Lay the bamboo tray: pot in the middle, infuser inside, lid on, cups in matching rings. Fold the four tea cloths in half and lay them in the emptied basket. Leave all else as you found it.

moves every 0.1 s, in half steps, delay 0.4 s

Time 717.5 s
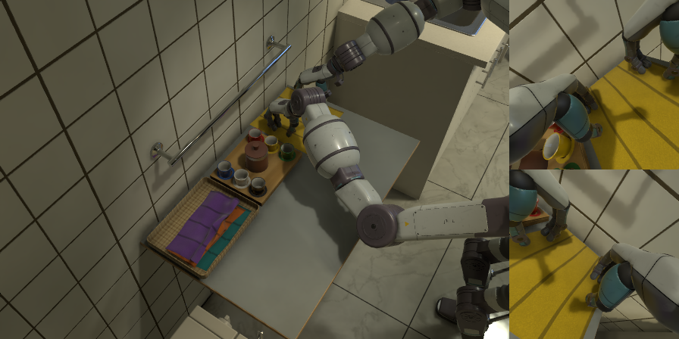C551 R542816583500600500409500540034t521531653i530585654m506586654e668716605 L514814547500600500572500430034t521469653i530414654m506414654e577782424

R500508500 L500510500
R500510500 L500512500
R500510500 L500512500
R500510500
hold
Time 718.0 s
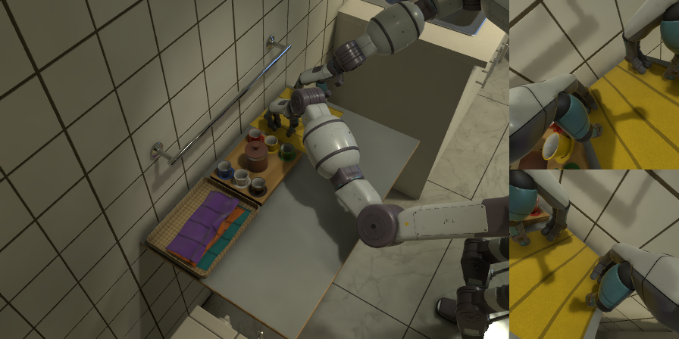C551 R542816583500600500409500540034t521531653i530585654m506586654e668717605 L514815547500600500572500430034t521469653i530414654m506414654e577782425

Lt501501501
Li500501501
R500508500t500499501i500500501 Lm500501501
hold
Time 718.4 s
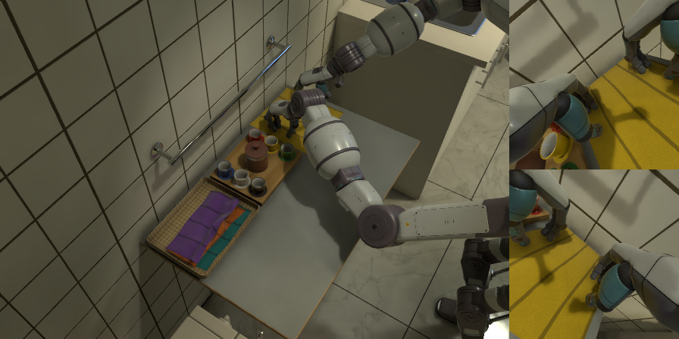C551 R542817583500600500409500540034t521531653i530585654m506586654e668717605 L514816547500600501572500430034t521469653i530414654m506414654e578782425

Rt501499501 L500508500t501502500
Rt501499500
Lm500500499
Li500500499
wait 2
Ri501501500
Ri501502500
